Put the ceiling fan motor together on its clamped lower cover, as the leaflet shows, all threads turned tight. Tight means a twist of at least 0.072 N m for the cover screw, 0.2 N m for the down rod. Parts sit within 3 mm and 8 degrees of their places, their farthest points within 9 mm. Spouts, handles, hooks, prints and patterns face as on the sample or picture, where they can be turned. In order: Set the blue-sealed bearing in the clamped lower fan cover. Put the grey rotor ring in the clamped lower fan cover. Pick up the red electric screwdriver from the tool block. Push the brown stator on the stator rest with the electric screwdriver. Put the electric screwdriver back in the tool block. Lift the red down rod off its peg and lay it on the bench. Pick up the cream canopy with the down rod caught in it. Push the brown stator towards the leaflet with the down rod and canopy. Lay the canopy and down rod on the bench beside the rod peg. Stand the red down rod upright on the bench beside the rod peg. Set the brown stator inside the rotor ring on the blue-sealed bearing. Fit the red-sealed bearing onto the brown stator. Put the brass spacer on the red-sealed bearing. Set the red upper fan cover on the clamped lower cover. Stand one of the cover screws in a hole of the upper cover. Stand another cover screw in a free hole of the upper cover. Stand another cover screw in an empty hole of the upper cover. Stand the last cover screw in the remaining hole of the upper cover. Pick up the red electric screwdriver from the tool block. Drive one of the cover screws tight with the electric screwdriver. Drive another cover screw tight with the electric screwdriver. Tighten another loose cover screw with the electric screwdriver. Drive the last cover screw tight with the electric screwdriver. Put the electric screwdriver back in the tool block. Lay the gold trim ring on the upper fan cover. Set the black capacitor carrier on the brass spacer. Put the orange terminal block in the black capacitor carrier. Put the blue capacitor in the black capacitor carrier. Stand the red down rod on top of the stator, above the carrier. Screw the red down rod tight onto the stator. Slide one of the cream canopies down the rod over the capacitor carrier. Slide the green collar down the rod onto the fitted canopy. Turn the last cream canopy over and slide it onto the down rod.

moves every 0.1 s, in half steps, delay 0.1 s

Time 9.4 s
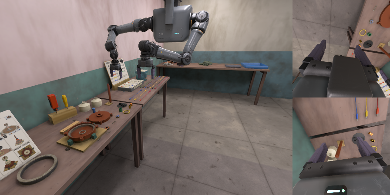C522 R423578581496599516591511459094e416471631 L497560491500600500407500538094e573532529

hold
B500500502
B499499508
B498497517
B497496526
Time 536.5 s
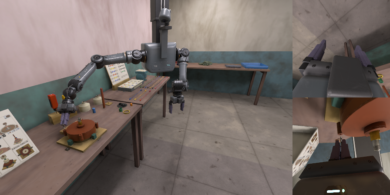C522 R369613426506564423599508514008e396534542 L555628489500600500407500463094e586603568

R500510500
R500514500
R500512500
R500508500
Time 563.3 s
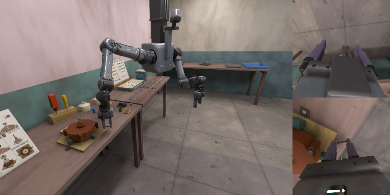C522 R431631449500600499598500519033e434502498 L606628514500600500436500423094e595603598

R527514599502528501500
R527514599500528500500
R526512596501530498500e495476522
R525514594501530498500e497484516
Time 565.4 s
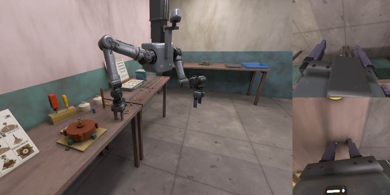C522 R441640485500600500598500479042e430498505 L606628514500600500436500423094e595603598

R500476500500460500500
R499492502500422500482
R500500500501406498500
R500500500500404500500
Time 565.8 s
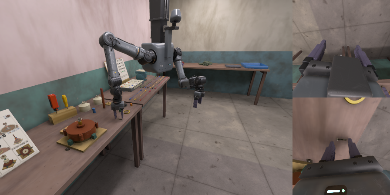C522 R441637485500600500596500527042e432494504 L606628514500600500436500423094e595603598

R500500500500404500500
R500500500500404500500
R500500500500404500500
R500500500500404500500
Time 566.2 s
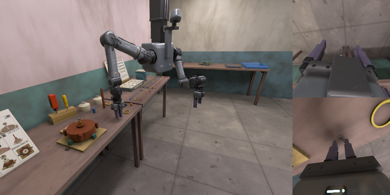C522 R441637485500600500553500585024e436493501 L606628514500600500436500423094e595603598

R501500498500404500500
R500500500500402500500
R500500500500402500500
R500500500500404500500
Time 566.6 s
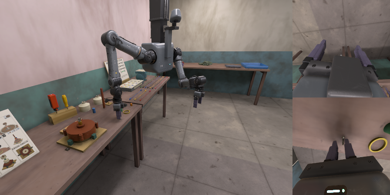C522 R441637485500600500482500598024e439492498 L606628514500600500436500423094e595603598

R500500500500404500500
R500500500500404500500
R500500500500404500500
R500500500500404500500
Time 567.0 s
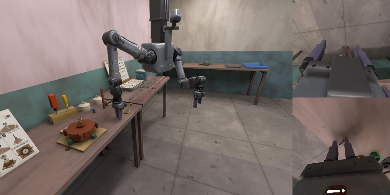C522 R441637485500600500421500561024e442492495 L606628514500600500436500423094e595603598

R500500500500404500500
R500500500500404500500
R500500500500404500500
R498500499500404500500
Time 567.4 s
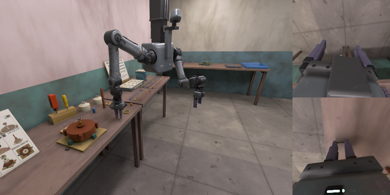C522 R441637485499600500400499492024e446492492 L606628514500600500436500423094e595603598

R500500500501404498500
R500500500501402498500
R500500500500402500500
R500498500499410497500
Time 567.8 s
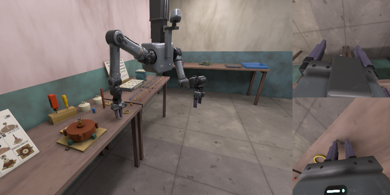C522 R441637485500600500432500427024e449492489 L606628514500600500436500423094e595603598

R499494502495440488500
R499488502494470479500
R499488502491484474500
R499490502491488470500
